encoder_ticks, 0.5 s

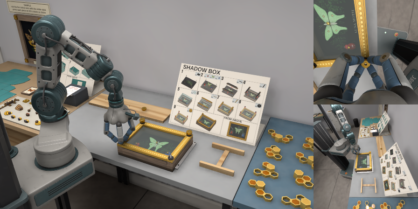R joints -58 104 3 138 0 39 169, 326 -44 83, 0 0 -100, -81 58 0, 18, tips 0 -19 157, 19 0 157, 0 18 157, -19 0 157. Torso joints 574. Base. Camera -345 -940 846, 62 62 -48, 69 -72 -4
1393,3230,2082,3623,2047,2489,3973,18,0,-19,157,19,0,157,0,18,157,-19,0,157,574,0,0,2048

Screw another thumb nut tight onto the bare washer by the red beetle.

1384,3236,2085,3617,2048,2491,3710,28,0,-23,157,24,0,157,0,23,158,-23,0,157,574,0,0,2048
